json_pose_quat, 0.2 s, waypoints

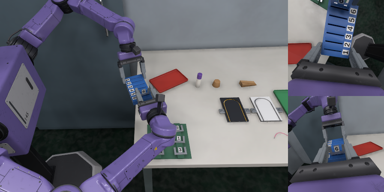R 563 -1 177, -17 98 1, 98 17 0, 47. L 532 119 143, 7 -40 -91, -98 -18 0, 82. Camera 511 -571 746, 6 69 -72, 99 -13 -4
{"right": {"position": [0.563, -0.001, 0.177], "rotation": [0.544, -0.453, -0.540, -0.456], "gripper": 0.047}, "left": {"position": [0.532, 0.119, 0.143], "rotation": [0.133, 0.752, -0.626, 0.158], "gripper": 0.082}}

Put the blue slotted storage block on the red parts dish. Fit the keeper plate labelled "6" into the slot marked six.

{"right": {"position": [0.563, -0.001, 0.171], "rotation": [0.542, -0.457, -0.541, -0.452], "gripper": 0.037}, "left": {"position": [0.532, 0.118, 0.144], "rotation": [0.134, 0.751, -0.626, 0.160], "gripper": 0.072}}
